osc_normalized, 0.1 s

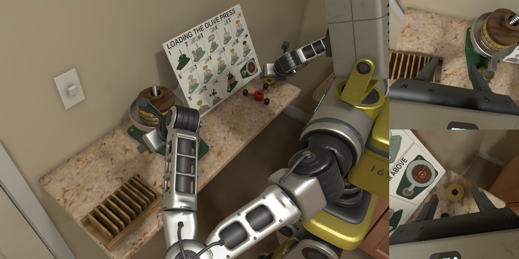R 371 -397 49, 40 -52 -75, -79 -62 0, 76. L 460 241 185, 60 -13 -79, -21 -98 0, 70. Base. Camera 35 668 827, 39 -58 -71, -83 -55 -1

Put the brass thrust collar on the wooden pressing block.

[0.021, -0.024, -0.057, 0.006, 0.004, -0.008, -0.38, 0.000, 0.000, 0.000, 0.000, 0.000, 0.000, -0.27, 0.000, 0.000, 0.000]
